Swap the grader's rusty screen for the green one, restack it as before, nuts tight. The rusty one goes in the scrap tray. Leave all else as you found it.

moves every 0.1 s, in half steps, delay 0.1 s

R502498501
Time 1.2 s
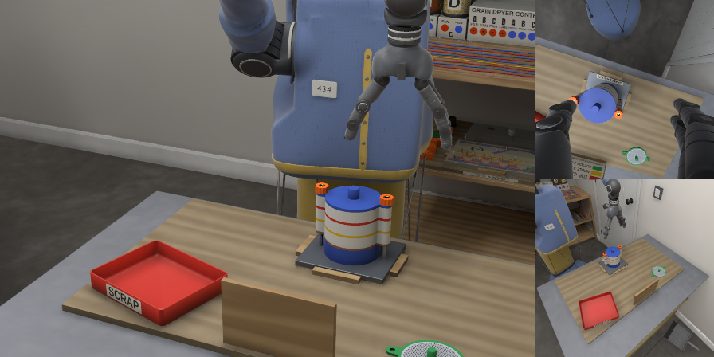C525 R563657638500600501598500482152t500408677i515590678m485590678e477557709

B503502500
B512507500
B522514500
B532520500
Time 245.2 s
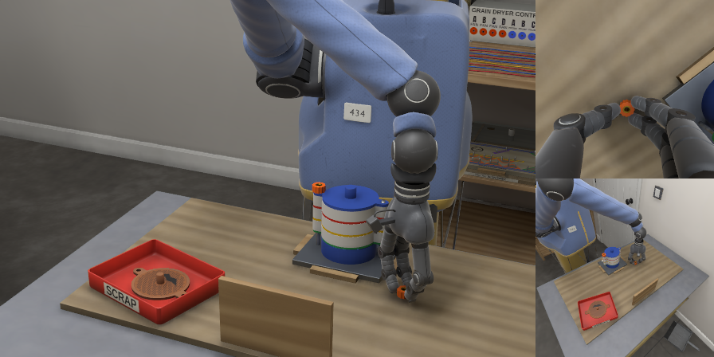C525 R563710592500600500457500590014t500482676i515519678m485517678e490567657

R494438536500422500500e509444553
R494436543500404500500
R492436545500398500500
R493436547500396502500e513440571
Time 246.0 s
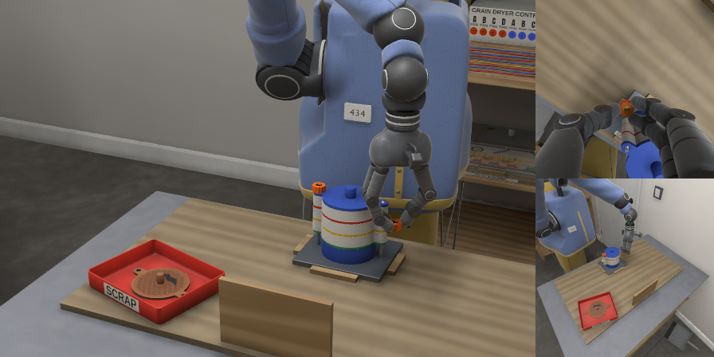C525 R559685609500600500403500476014t500482676i515519678m485517678e494543685

R491440549502398500500e513456581
R493440547500402500500e508462574
R494446545500408502500i500489496e470482546
R494454536500424502500e434506510
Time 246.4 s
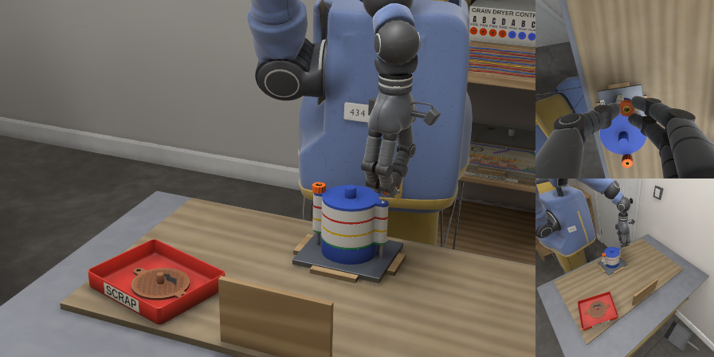C525 R557670621500600499454499411014t500482676i515519678m485517678e493531706

R495470524502446501500e438516490
R499482515502468501500e460514487
R504490507502486501500e481508490
hold
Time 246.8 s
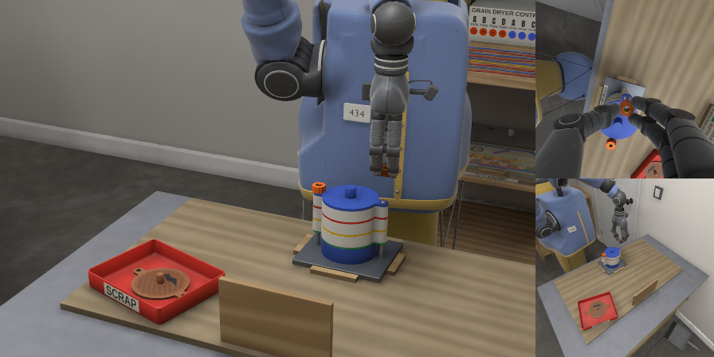C525 R556666625500600500480500402014t500482676i515519678m485517678e484534705

R503498503500500500500
hold
hold
R502506500500496500500e495506487
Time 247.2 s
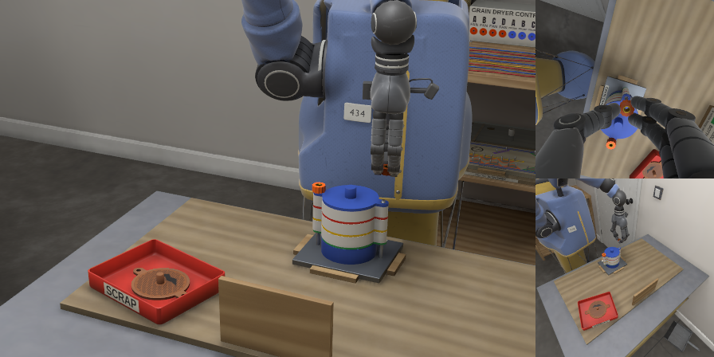C525 R556666625500600500481500402014t500482676i515519678m485517678e483534705

R500516502500490502500e486514475
R499530502500484502500e479522464
R497540505500480500500e484520467
R499542504500486500500
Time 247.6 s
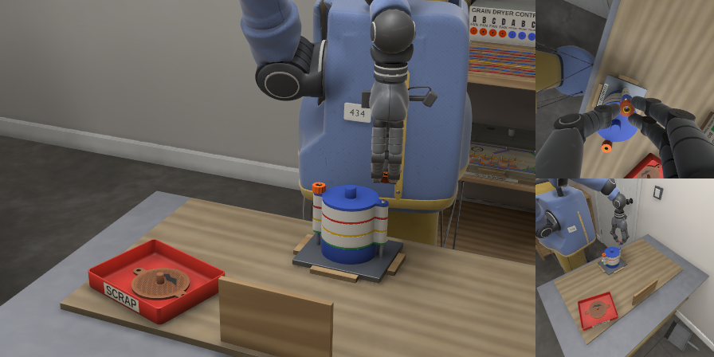C525 R555671625500600501490501400014t500482676i515519678m485517678e481537700

R503536503498494500500
R502528501
R502520501
R502514501500500500500
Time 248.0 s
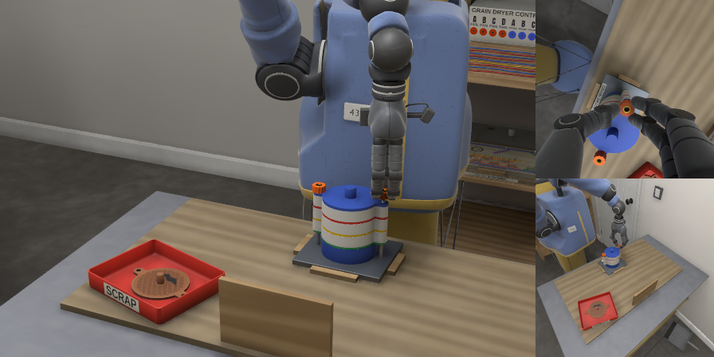C525 R555679625500600500495500400014t500482676i515519678m485517678e481539695

R503508503
R503504503
hold
hold
R503502503500514500500
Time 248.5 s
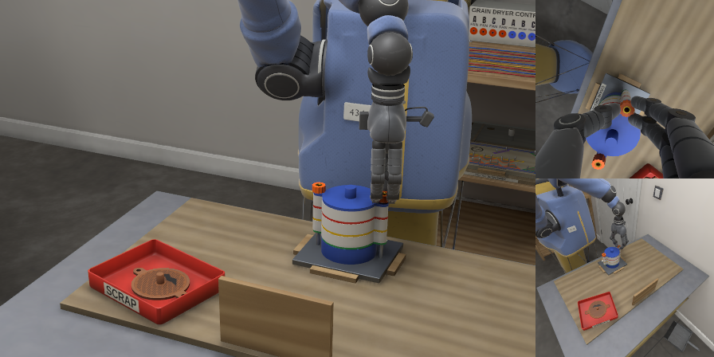C525 R555680625500600500495500400014t500482676i515519678m485517678e480540694

R505502503500534500500
R505502503500562500500e488512482
R505502503500586500500
R506502501500594500500
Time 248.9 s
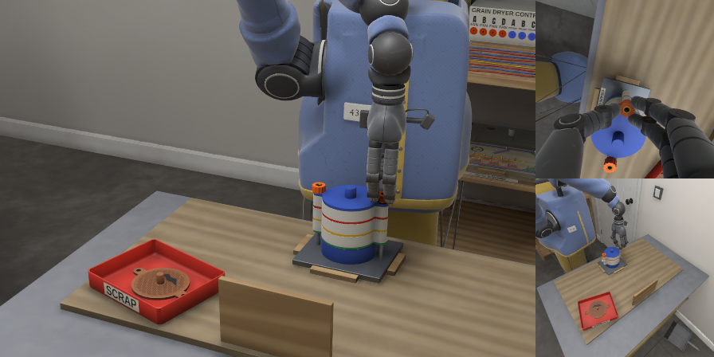C525 R555680625500600500469500405014t500482676i515519678m485517678e479541693

R504502501500596498500t500510496i500488496m500493498e478522477
R504502501500598498500
R504502501500598500500
R504500499502596500500e481524474
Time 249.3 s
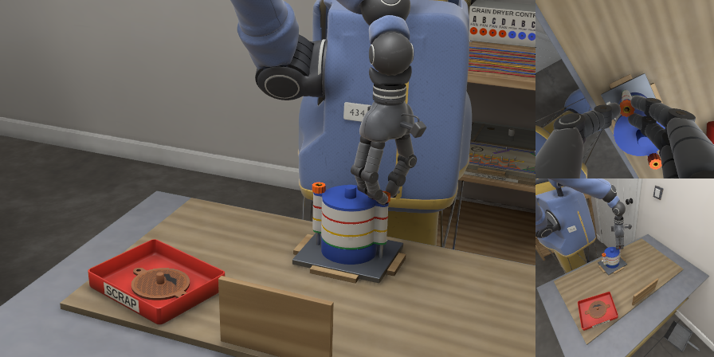C525 R556680625500600499414500449014t500482676i515519678m485517678e474545688

R504500499502598500500
R504502499500600500500e482524476
R504502499500596500500
R502500500500598500500e482522478
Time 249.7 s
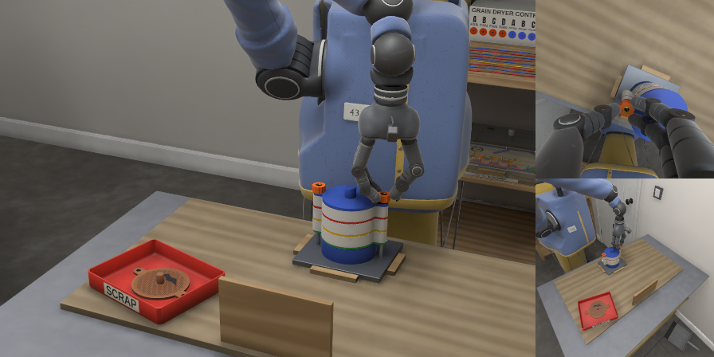C525 R556680624500600500402500520014t500481676i515519677m485516678e470550683

R502500500500596500500
R502500500500598500500e480524478
R500500500500598500500
R500500500498598500500e483524479
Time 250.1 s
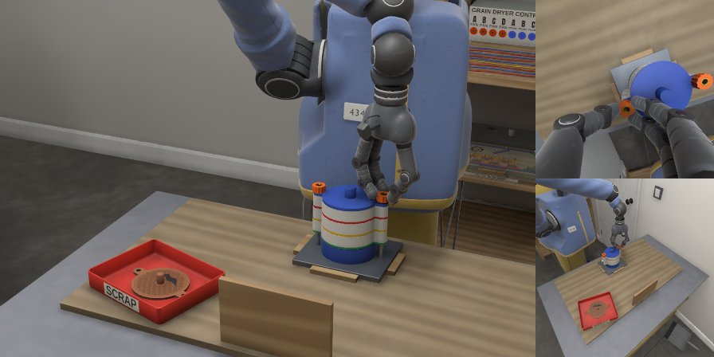C525 R556680624500600500448500586014t500481676i515519677m485516678e466555678

R500500500498596500500e484522483
R500500502500598500500
R500500500500598498500e483522481
R498500500500598498500
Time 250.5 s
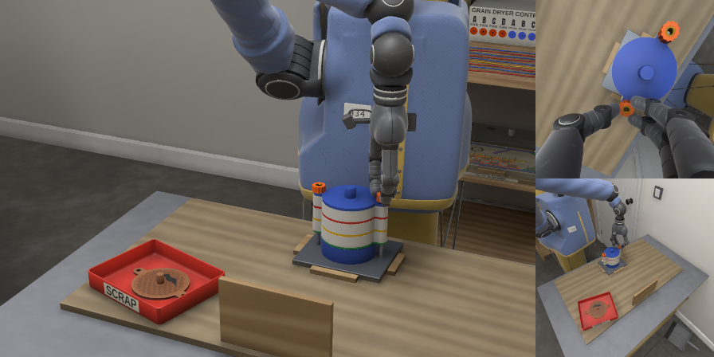C525 R556680624500600500519500598014t500481676i515518677m485516678e462560675

R499500502500598500500e484522483
R499500502500598500500
R501500504500596500500e486522485
R499500504500596500500
